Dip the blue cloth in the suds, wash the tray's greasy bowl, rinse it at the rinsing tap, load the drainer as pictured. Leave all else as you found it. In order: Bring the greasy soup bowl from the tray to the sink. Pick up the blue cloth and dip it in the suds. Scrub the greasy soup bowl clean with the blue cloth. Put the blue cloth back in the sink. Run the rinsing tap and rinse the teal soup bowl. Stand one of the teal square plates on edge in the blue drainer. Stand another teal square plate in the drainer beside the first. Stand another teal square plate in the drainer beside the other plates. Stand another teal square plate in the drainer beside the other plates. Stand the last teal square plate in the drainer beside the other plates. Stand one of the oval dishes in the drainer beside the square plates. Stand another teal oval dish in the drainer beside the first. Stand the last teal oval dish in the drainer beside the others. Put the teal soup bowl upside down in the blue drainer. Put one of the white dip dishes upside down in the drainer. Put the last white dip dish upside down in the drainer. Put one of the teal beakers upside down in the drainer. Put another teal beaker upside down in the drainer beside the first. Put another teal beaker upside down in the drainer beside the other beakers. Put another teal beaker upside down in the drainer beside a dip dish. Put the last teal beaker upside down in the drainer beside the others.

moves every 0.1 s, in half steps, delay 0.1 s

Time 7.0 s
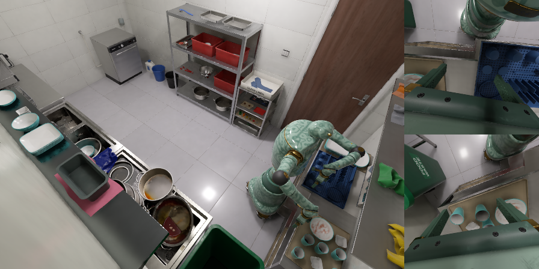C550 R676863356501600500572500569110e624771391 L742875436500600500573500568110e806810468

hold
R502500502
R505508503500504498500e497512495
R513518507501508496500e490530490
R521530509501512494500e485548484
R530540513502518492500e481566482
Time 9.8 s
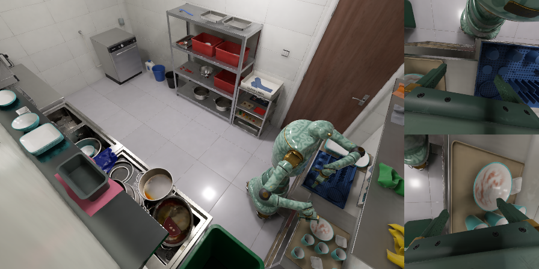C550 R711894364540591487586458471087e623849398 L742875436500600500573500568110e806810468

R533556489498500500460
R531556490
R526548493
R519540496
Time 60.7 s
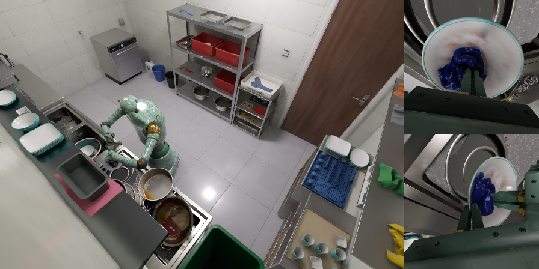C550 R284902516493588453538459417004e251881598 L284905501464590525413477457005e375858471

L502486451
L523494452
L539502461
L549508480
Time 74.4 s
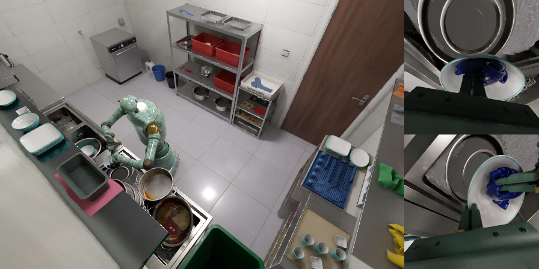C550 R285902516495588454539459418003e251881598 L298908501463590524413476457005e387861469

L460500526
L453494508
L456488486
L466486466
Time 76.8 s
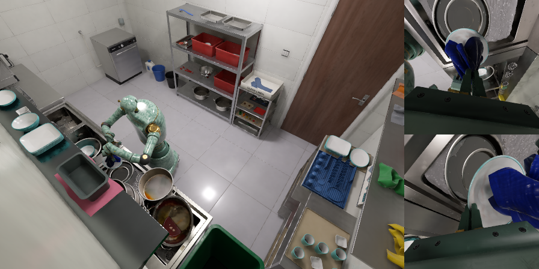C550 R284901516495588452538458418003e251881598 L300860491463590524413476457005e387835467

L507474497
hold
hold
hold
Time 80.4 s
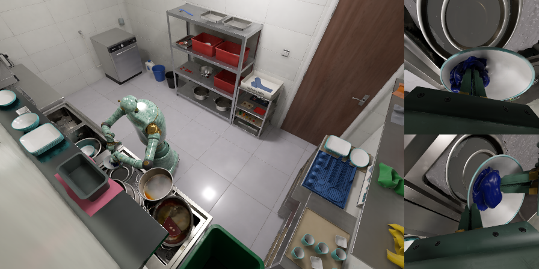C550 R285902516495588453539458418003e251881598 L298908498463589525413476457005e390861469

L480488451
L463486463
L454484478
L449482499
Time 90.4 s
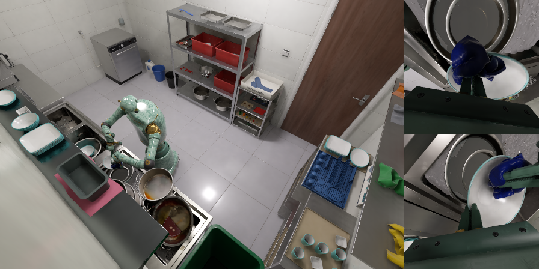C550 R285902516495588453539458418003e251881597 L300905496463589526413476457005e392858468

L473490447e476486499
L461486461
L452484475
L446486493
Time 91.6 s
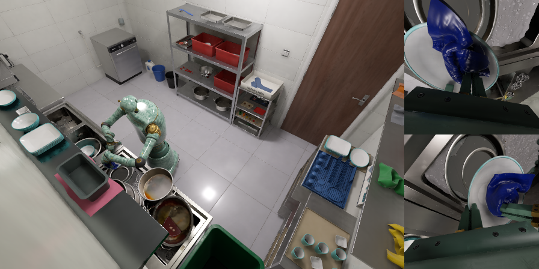C550 R284902516494588453538458417003e251881598 L282901497463590525413476457005e373855470

L499506524
L502512546
L513520552
L526522542
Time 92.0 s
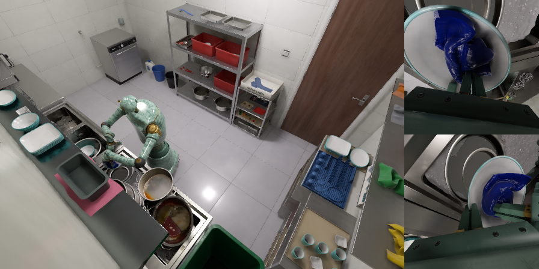C550 R284902516495588453538458417003e251881598 L283904504463590524413476457005e373857471

L541524529
L550522517
L554516504
L554508487
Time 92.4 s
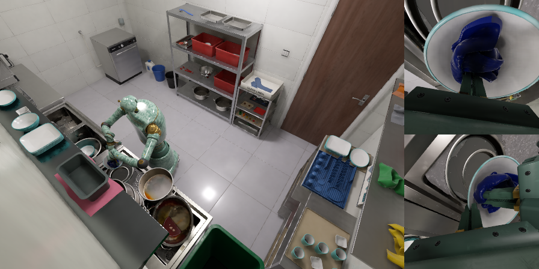C550 R285902516495588453539459418003e251881598 L293908507462589524413475457005e381859469

L548502469
L536500455
L520498445
L502496441
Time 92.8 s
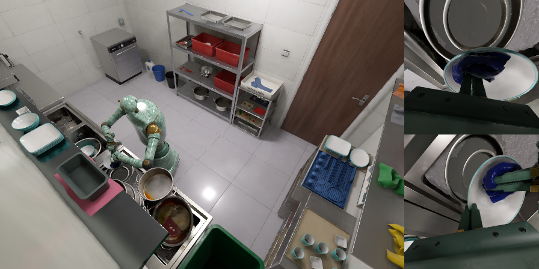C550 R285902516495588453539459418003e251881598 L299907499463589526413476457005e390859468

L483492445
L469490452
L458486466
L450484483
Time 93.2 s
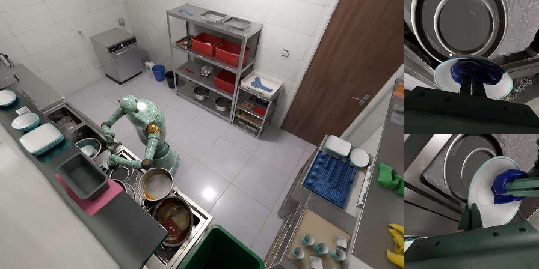C550 R284902515494588453537458417003e251881597 L293905493464589527413477457005e385857468

L451488502
L457492521
L470500536
L486508546
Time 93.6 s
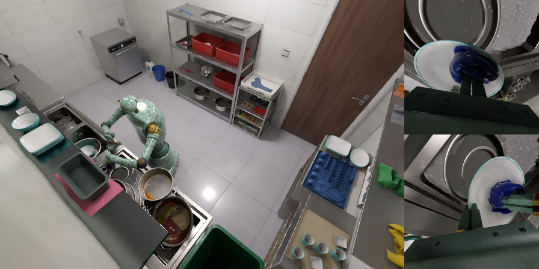C550 R284902516494588453538459417003e251881598 L284905498464590524413477457005e375857470

L508514549
R502496500496498499500 L526516540e515504497
R502496500 L542516521
L549514500
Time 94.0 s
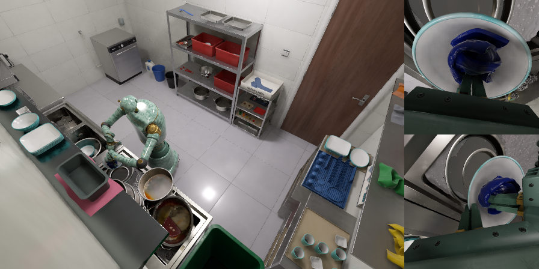C550 R285902516495588453539458418003e251881598 L290908504463590524413476457005e378858470

L545510479
L533504462
L510498455
L489494455
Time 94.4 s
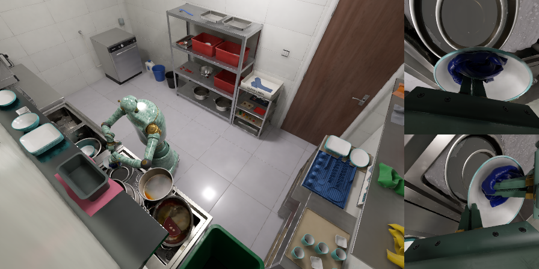C550 R285902516495588453539458418003e251882598 L295908499463589526413476457005e386858468

L472490469
L466490489
L474494507
L490496516
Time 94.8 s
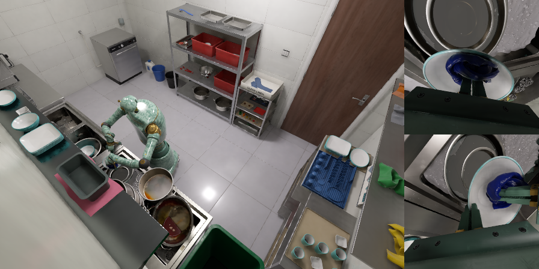C550 R284902516494588453538458418003e251881598 L289907497464590525413477457005e380857469

L510484512
L522466505
L522442494
L518424492
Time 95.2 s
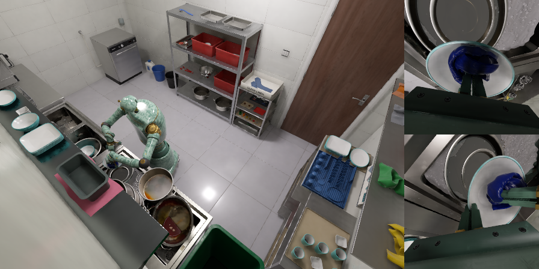C550 R285902516495588452539458418003e251881598 L292898497463590524413476457005e383854468

L517408487
L519400486
L521392486
L521390486
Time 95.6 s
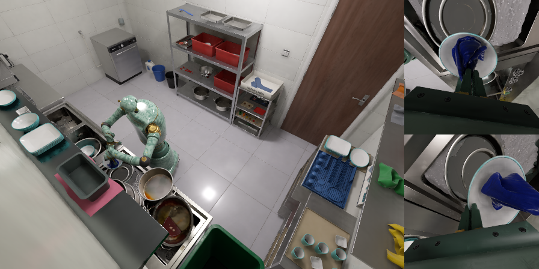C550 R284902516495588452539458418003e251881598 L296880494463590524413476457005e386843466

L522392484
L519398486
L517420489
R500498500500500500500 L511446494
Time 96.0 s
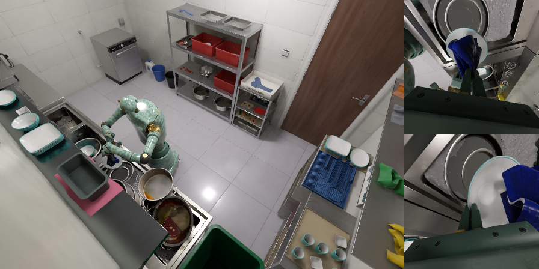C550 R284902516495588452539457418003e251881598 L300860491463590524413476457005e388832467

L505472497
hold
R502496502
hold
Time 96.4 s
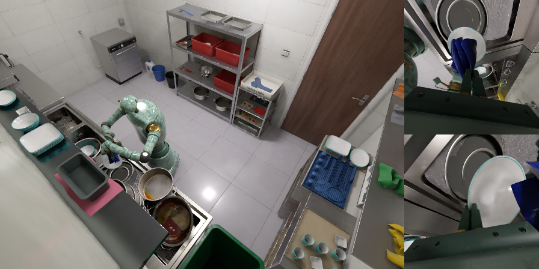C550 R284901516495588452539458418003e251881598 L300857491463590524413476457005e388831467

hold
hold
hold
hold
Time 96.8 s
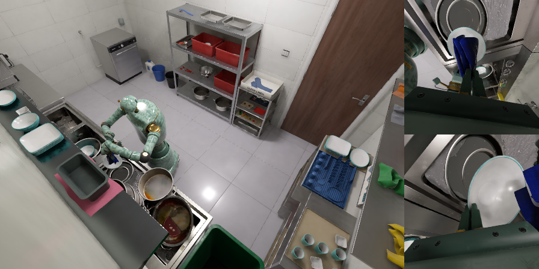C550 R284901516495588452539458418003e251881598 L300857491463590524413476457005e388831467

R490494510 L497500505496506499500
R475490523 L488502508492512498500
R453484539 L477506513488518499500
R436478552 L471508520482524498500
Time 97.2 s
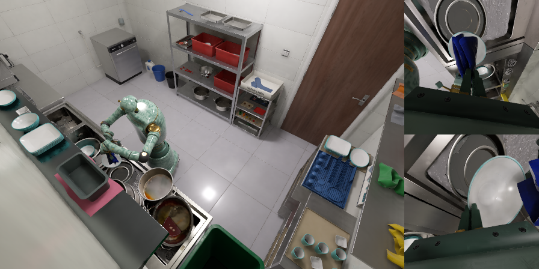C550 R277899522495588452539458418003e247880604 L297858493467592522409475468005e384830467

R423476561e465484578 L467510521480530498500e448488511
R420480567500498498500e471486586 L464510523478532497500
R417486570503496497500e476484593 L462512523478534497500
R417492570503492495500e482482592 L462512523478532497500
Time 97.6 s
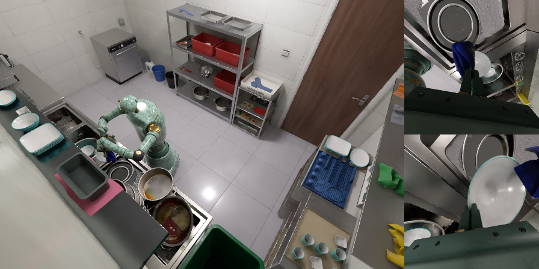C550 R262896534497588453540458419003e241877622 L290860497473595515404474491005e372828470

R417496572506490493500e488482594 L463512521476532497500
R419500573506490493500 L463510521476532497500
R419500573504490493500 L462510523478534497500
R421500573504490493500 L462512523478534497500
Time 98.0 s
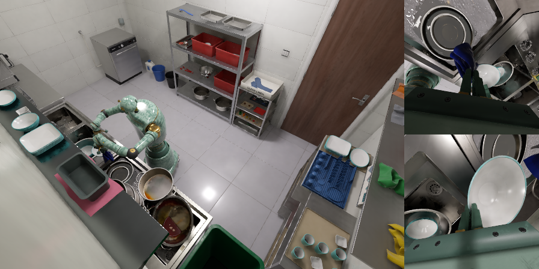C550 R245896550506590456544458421003e239872641 L282863501478597506405477519005e360828475

R421500573506490493500 L463510521478532499500
R419500573506490493500e506478550 L463510521478532499500
R419500573506490493500e505482542 L461510520478532497500
R419500575506490493500 L461510520478532497500
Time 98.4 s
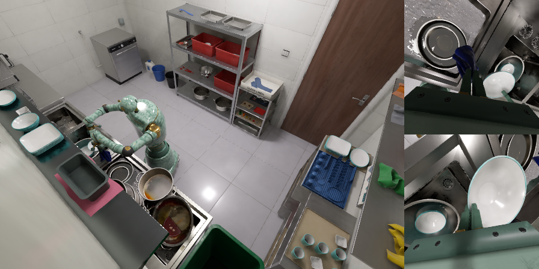C550 R225896567515591461549459423003e240867653 L272866506480598494413486547005e350828482

R421500573506490493500 L461510520478532497500
R421500571505490495500 L461510520478532497500
R421500573505490495500 L457516521478530497500
R421500573506490493500 L451524518482526500500
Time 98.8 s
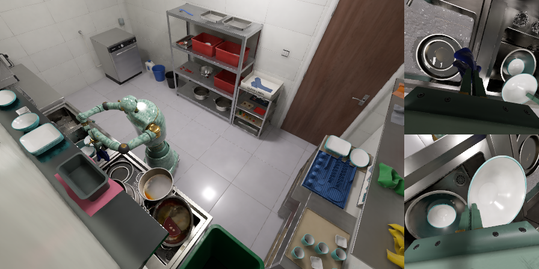C550 R210896581522591465553459425003e240863657 L264869509480597484424495565005e340830489

R422500569506490493500 L441542516488520499500
R429500563505490495500 L434556514494512501500
R447500548503494497500 L435568517496504501500
R469500530502496498500 L447572519
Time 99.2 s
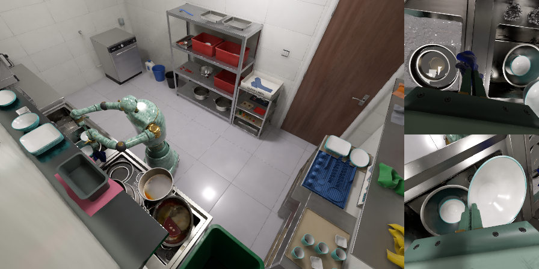C550 R195897594529591469556458428003e237860653 L251880513480596481431500573005e330838501

R487498514502498498500 L473572523
L496570526
L515568528
R502498500 L522568529
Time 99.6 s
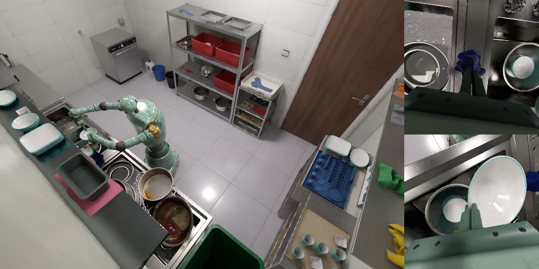C550 R193897595529591471556459428003e237859651 L249897519479596480431500573005e328847504

L526568532
L526568532
L526564530
L525560528
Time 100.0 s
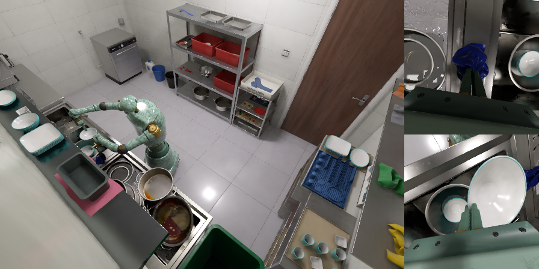C550 R193897596529591471556459428003e237859651 L253910525479596480431500572005e330856503

L520546523
L513530515500500500540
L507514508500500500540
L503506503500500500540
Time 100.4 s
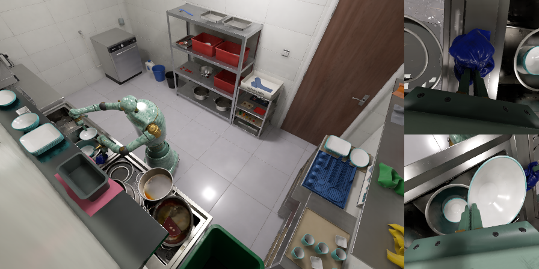C550 R193897596529591471556459428003e237859651 L256917528479596480431500572050e331860503

hold
hold
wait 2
L500480500
L500460498
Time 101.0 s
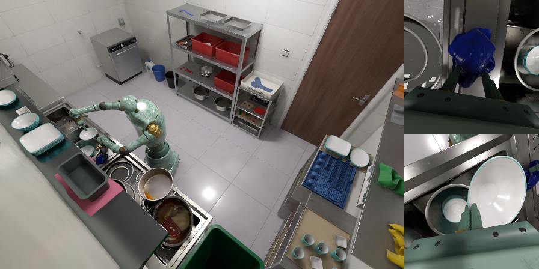C550 R193897595529591471556459428003e237860651 L256916528479596480431500572050e331860503

L500436498502498502500
L497420493501492504510
L492420482503480513500
L488432471506468522500
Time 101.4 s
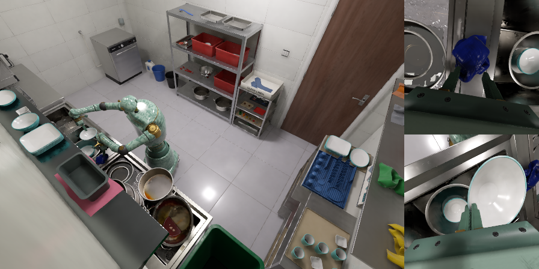C550 R193897596529591471556459428003e237859651 L255901526475595479426496567060e331851500

L484446460506458530500
L479458453507450534500
L478462448508446537500
L478462448508446537500
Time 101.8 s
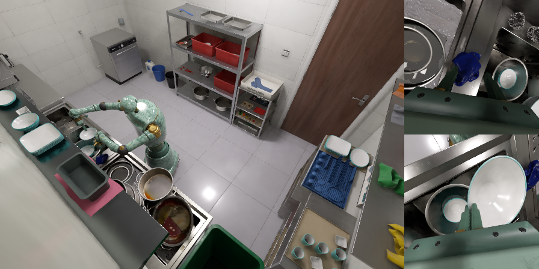C550 R193897595529591471556459428003e237860651 L251891517462588473411473537060e334848495

L481460447508448539500
L483460447508448539500
L483460445508446537500
L483462447508446537500
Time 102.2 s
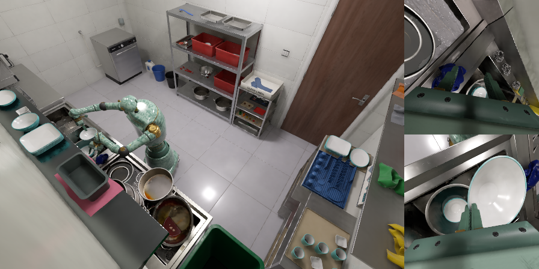C550 R193897595529591471556459428003e237860651 L246883505451578461415447499060e337846492

L483462447507446536500
L485460448506446538500
L486460450508448539500e497488505
L491464455512452539500
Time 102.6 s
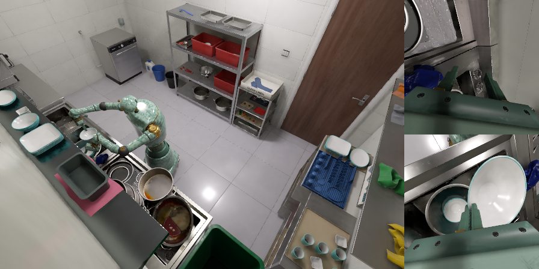C550 R193897596529591471556459428003e237859651 L243876495450568447436429469060e336845493

L499468465515458544500
L506472473516464548500
L512474480519470553500
L516476485520474558500
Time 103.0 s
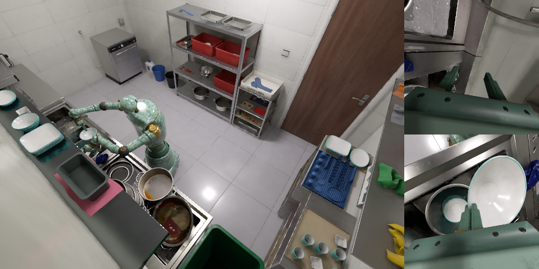C550 R193897595529591471556459428003e237859651 L243869487444556439480419444060e339847490

L519478490520476558500
L519478490520476558500
L519478488520474558500e524532485
L519476488521474556500
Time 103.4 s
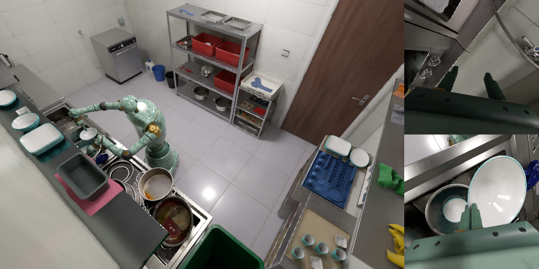C550 R193897596529591471556459428003e237859651 L247865485436542436520428434060e345854485

L521476488521476556500
L521476486520476558500
L523478487520476558500
L523478487520474558500e506540511
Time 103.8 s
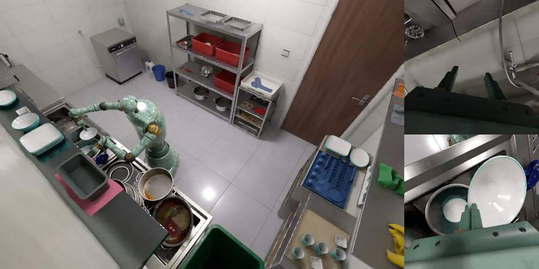C550 R193897595529591471556459428003e237859651 L251859482434523428561460432060e348863486

L523478489519474555500
L521478490518478549500
L516484491514484538500
L512490492509488526500
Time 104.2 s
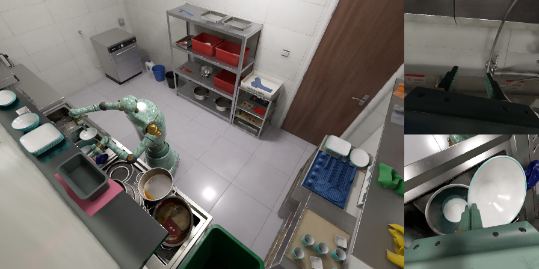C550 R193897596529591471556459428003e237859651 L255855480441511420580494440060e348871489

L507496497503494513500
hold
hold
L502498500
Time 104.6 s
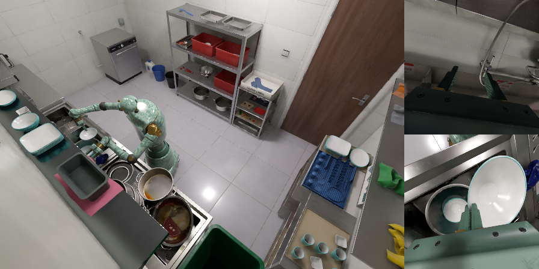C550 R193897595529591471556459428003e237859651 L256855479442509419581500442060e348872490

hold
B500497500
B501491500
B502485500
B502479501
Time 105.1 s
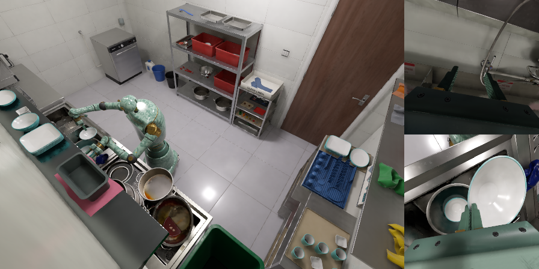C550 R191896598529591471556459428003e234859653 L254855481442509419581500442060e345872492

B503474501
B504468501
B504462501
B505457501
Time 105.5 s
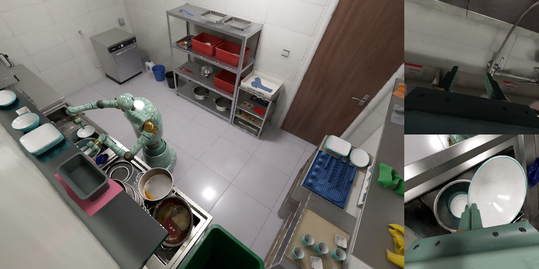C550 R180897605529591471556459428003e224859661 L244855489442509419582500442060e335872500

B505453501
B505449502
B506446502
B507443502
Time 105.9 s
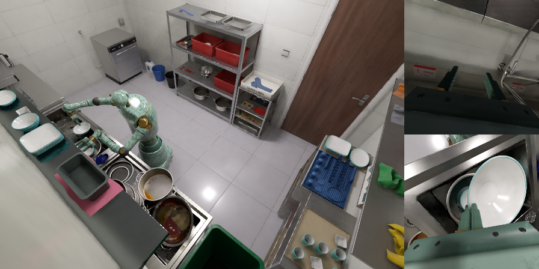C550 R164896618529591471557459428003e207859674 L228855502443509419582500443060e319872514

B507439501
B507438501
B507437502
B507437502
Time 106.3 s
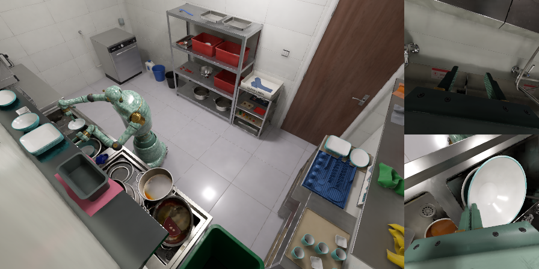C550 R143897634530591471557459429003e185859690 L207855518443509418582500443060e299872530

B507437502
B507437502
B507439502
B506441502
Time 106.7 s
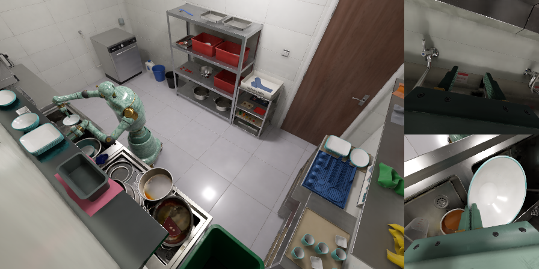C550 R119897651530591471557459429003e164859706 L184855536444509418582500443060e278872547

B506443501
B506445501
B506450501
B505454502
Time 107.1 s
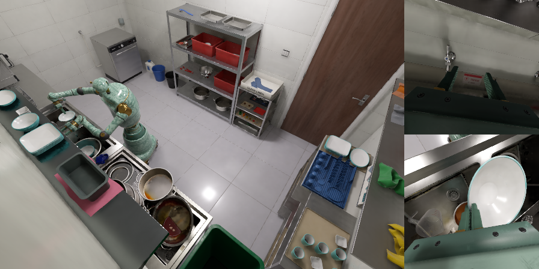C550 R101897665530591471558459429003e145859720 L166855550444509418583500444060e260872561

B504459501
B504463501
B504469501
B503474501
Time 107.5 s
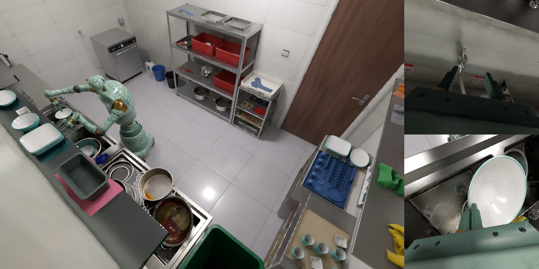C550 R090897673530591472558459430003e132859729 L156855558444509417583500444060e248872571

B502480501
B501487500
B501493500
hold
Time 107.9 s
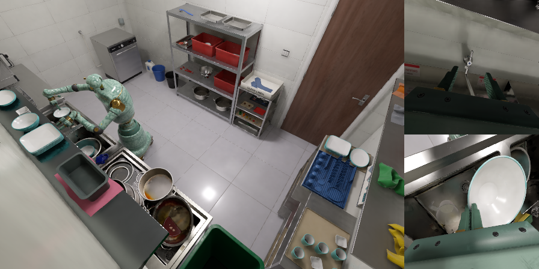C550 R085897676530591472558459430003e127859733 L151855562444509417583500444060e243872575

hold
hold
hold
hold
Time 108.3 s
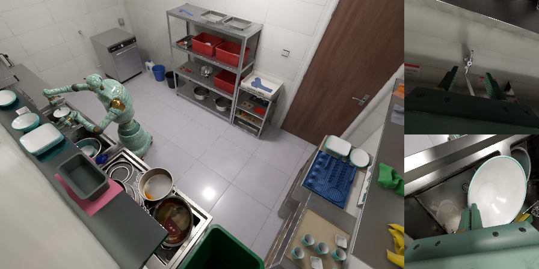C550 R085897676530591472558459430003e127859733 L151855561444509417583500444060e243872575

hold
R511500488498498500500 L498498498500500500480
R520502472496498501500 L495500493
R536504448493496503500 L493500486
R548506430491492504500 L490500481
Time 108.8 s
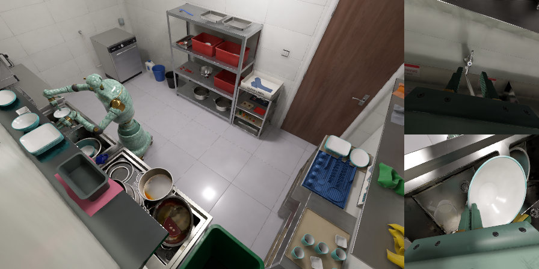C550 R088897672529591471559459431003e128861733 L150855560444509417583500444040e243871574

R556508418489490506500 L487500477
R560510411487492505500 L485502476
R562510409487492503500 L485502476
R562508409487490503500 L485502476
